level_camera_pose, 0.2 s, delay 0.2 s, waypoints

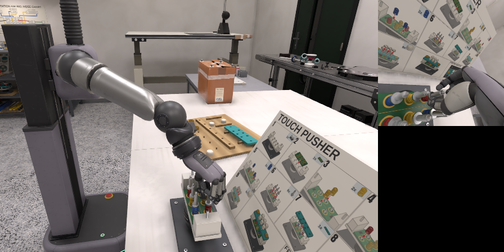R 52 363 441, 0 100 0, 84 0 -54, 10, tips 12 23 105, 13 56 105, 6 36 60, -8 34 54. Base. Camera 1220, 1 39 92, 100 -2 0
R513591360500600500584500446010t500500500i500500500m500500500r500500500 B500500500

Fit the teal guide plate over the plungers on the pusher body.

R513586360500600500585500448011t500499500i500501500m500500502r500500501
